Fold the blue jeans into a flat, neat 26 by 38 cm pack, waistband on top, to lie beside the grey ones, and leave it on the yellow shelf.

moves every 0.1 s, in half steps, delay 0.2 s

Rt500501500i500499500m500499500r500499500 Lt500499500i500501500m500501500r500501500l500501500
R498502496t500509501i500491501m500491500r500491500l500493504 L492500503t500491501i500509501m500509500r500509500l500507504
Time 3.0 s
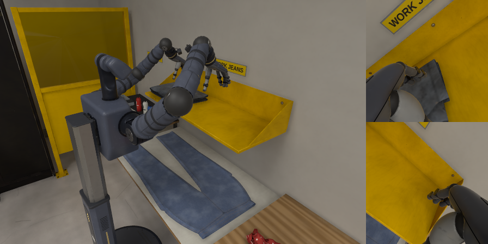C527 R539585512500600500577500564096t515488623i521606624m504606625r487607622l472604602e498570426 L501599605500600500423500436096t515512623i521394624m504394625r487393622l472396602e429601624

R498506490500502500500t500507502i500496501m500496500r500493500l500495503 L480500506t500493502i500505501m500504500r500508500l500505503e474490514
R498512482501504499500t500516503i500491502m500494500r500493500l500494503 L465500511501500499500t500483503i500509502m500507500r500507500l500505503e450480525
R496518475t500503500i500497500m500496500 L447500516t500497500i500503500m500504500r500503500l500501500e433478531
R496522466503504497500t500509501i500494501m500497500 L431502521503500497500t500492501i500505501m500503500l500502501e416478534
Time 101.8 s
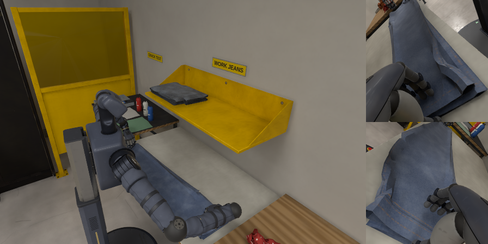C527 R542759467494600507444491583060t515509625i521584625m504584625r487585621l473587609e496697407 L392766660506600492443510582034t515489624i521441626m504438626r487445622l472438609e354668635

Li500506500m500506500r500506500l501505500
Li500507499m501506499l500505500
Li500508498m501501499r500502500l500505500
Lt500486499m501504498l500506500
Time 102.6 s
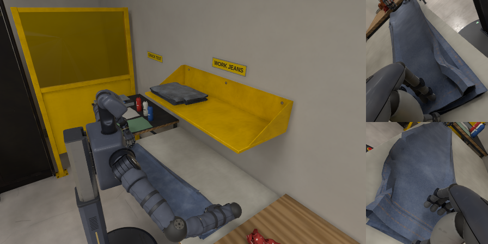C527 R542759467494600507444491583060t515509625i521584625m504584625r487585621l473587609e496697407 L392766660506599492443510582015t515479624i521451625m504446625r487453622l472450609e354668635

Lt503477492m501509498
Lt503476492i498515493
Lt503475491m500508497
L497508500497500500500
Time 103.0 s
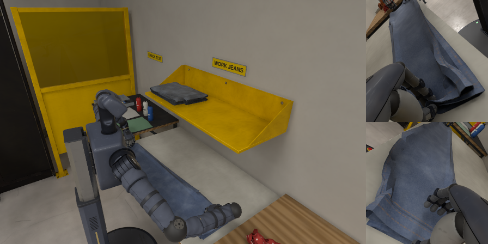C527 R542759467494600507444491583060t515509625i521584625m504584625r487585621l473587609e496697407 L392766660506600492443510582000t515468623i521453624m505453624r487453622l472451609e354668635

Lt503474490m501508496
L497508503496500499500t503474490
hold
L497508500496500499500
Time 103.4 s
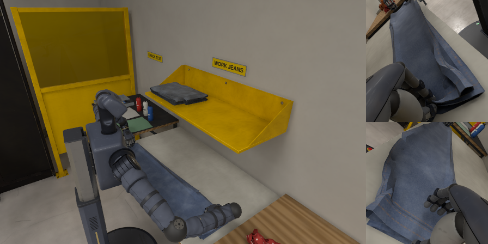C527 R542759467494600507444491583060t515509625i521584625m504584625r487585621l473587609e496697407 L391766660507599491444511582000t515468623i520454624m505454625r487453622l472451609e354670634

L496508499497500497500
L497508500496500496500
L497508500493500496500
L497508500493500496500
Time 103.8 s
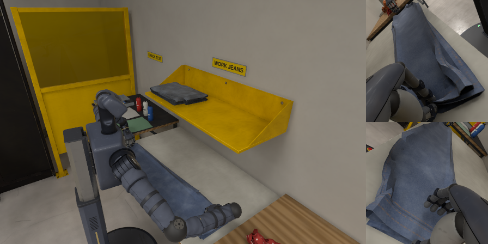C527 R542759467494600507444491583060t515509625i521584625m504584625r487585621l473587609e496697407 L392766660508599489444514582000t515468623i520454624m507454625r487453622l472451609e354671634

L497508500493500496500
L497508500491500498500
L497508500490500496500
L497508500491500495500
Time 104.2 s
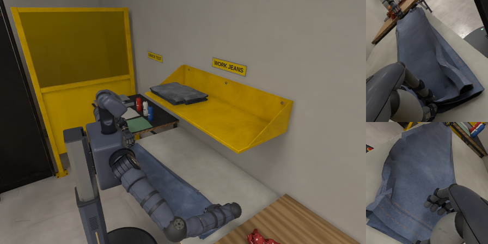C527 R542758467494600507444491583060t515509625i521584625m504584625r487585621l473587609e496697407 L391766660512598484444520581000t515468623i520453624m507454625r487453622l472451609e354675634

L497510500491500495500
L497510497493502496500
L497508497494502497500
hold
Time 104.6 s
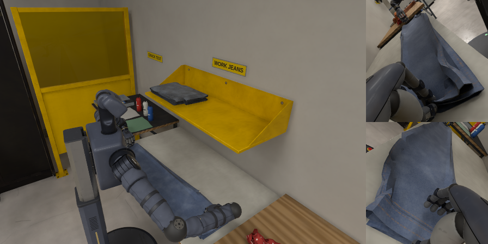C527 R542758467494600507444491583060t515509625i521584625m504584625r487585621l473587609e496697407 L391766661515596478445527579000t515468623i520453624m507454625r487453622l472451609e355682633

L500510497
hold
hold
hold
hold
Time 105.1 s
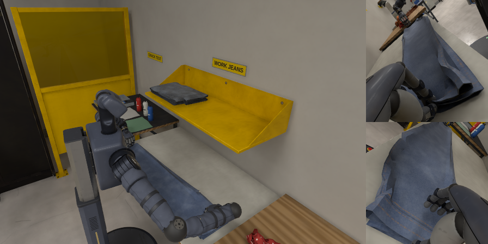C527 R542759467494600507444491583060t515509625i521584625m504584625r487585621l473587609e496697407 L391766661517596476446529579000t515468623i520453624m507454625r487453622l472451609e355684633

Le506494503
hold
Le512494508
hold
Le510492504
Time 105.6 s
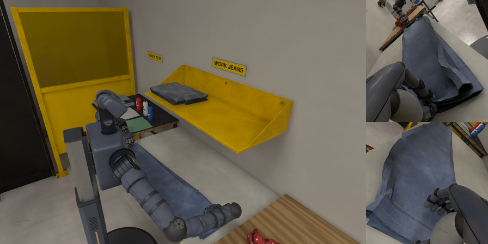C527 R542759467494600507444491583060t515509625i521584625m504584625r487585621l473587609e496697407 L391766660517596476446529579000t515468623i520453624m507454625r487453622l472451609e356682634

hold
hold
Le510496504
hold
